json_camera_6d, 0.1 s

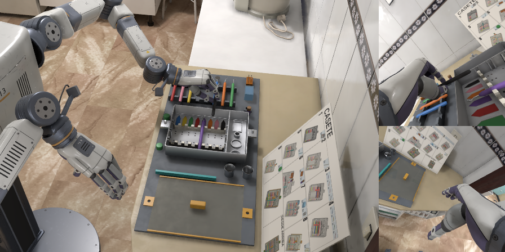R -204 122 1020, -2 71 70, 94 25 -22, 96, tips 15 -12 123, 21 106 124, 4 106 125, -13 107 122, -28 104 102. L 83 -94 1510, 61 62 50, -79 38 49, 0, tips 14 -37 124, 16 -57 125, 7 -44 65, -10 -41 58, -22 -41 52. Base. Camera 1078, 2 -71 -71
{"right": {"position": [-0.204, 0.122, 1.020], "rotation": [0.332, -0.660, 0.674, 0.943, 0.247, -0.222], "gripper": 0.096, "thumb": [0.015, -0.012, 0.123], "index": [0.021, 0.106, 0.124], "middle": [0.004, 0.106, 0.125], "ring": [-0.013, 0.107, 0.122], "little": [-0.028, 0.104, 0.102]}, "left": {"position": [0.083, -0.094, 1.510], "rotation": [-0.111, 0.687, -0.718, -0.788, 0.380, 0.485], "gripper": 0.000, "thumb": [0.014, -0.037, 0.124], "index": [0.016, -0.057, 0.125], "middle": [0.007, -0.044, 0.065], "ring": [-0.010, -0.041, 0.058], "little": [-0.022, -0.041, 0.052]}, "base": [0.000, 0.000, 0.000]}

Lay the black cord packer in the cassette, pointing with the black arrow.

{"right": {"position": [-0.205, 0.122, 1.020], "rotation": [0.332, -0.661, 0.673, 0.943, 0.247, -0.223], "gripper": 0.096, "thumb": [0.015, -0.012, 0.123], "index": [0.021, 0.106, 0.124], "middle": [0.004, 0.106, 0.125], "ring": [-0.013, 0.107, 0.122], "little": [-0.028, 0.104, 0.102]}, "left": {"position": [0.092, -0.055, 1.469], "rotation": [-0.106, 0.685, -0.720, -0.783, 0.389, 0.485], "gripper": 0.000, "thumb": [0.016, -0.048, 0.120], "index": [0.017, -0.046, 0.121], "middle": [0.007, -0.045, 0.063], "ring": [-0.010, -0.041, 0.057], "little": [-0.022, -0.041, 0.051]}, "base": [0.000, 0.000, 0.000]}
